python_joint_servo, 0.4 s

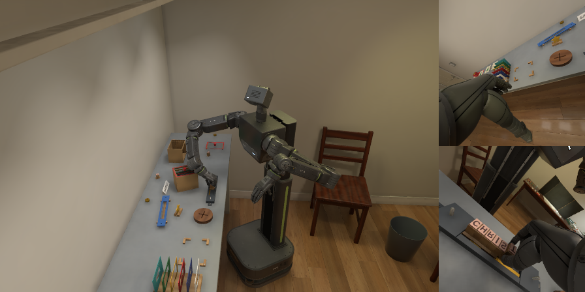R joints 80 27 -104 97 119 -69 -91, 371 -28 905, -2 2 -100, -86 51 3, 9, tips 13 23 104, 13 53 105, 5 36 58, -8 35 51, -18 33 46. L joints -65 59 94 137 89 -81 17, 302 422 1128, 0 0 -100, -100 0 0, 81, tips 13 10 103, 18 -89 104, 3 -90 105, -11 -90 102, -24 -88 86. Torso joints 765. Base. Camera 955 1376 2079, -36 -79 -50, -91 42 -2
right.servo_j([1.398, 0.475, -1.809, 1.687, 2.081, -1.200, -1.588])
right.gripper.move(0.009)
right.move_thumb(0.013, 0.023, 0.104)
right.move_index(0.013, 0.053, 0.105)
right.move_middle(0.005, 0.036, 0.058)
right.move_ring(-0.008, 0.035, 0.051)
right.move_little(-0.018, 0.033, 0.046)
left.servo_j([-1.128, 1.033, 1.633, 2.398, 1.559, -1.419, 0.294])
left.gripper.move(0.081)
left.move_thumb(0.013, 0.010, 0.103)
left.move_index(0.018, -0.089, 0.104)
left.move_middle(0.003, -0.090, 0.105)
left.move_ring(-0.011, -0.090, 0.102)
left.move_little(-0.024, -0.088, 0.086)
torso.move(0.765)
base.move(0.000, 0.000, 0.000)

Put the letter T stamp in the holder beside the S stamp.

right.servo_j([1.410, 0.475, -1.814, 1.690, 2.092, -1.199, -1.587])
right.gripper.move(0.005)
right.move_thumb(0.013, 0.026, 0.104)
right.move_index(0.013, 0.050, 0.105)
right.move_middle(0.005, 0.036, 0.059)
right.move_ring(-0.008, 0.035, 0.052)
right.move_little(-0.018, 0.033, 0.047)
left.servo_j([-1.128, 1.034, 1.635, 2.397, 1.560, -1.420, 0.294])
